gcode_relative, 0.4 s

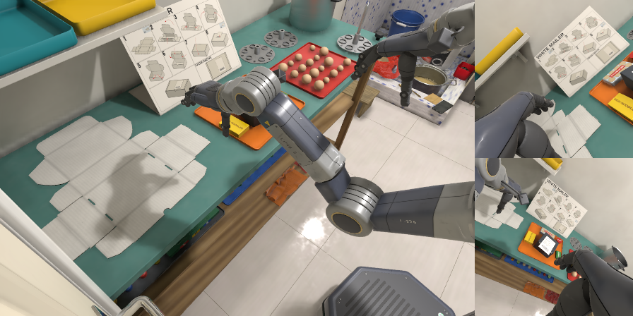R 422 71 1155, 0 0 -100, 100 0 0, 96, tips 15 -12 123, 21 106 124, 4 106 125, -13 107 122, -28 104 102. L 684 323 1029, 24 3 -97, -97 -2 -24, 96, tips 15 12 123, 21 -106 124, 4 -106 125, -13 -107 122, -28 -104 102. Base. Camera 206 643 1544, 49 -42 -76, -63 -77 2

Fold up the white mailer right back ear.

T2 G91 G1 X-1.3 Y-28.6 Z-51.3 A3.4 B5.0 C-2.2 S96.0
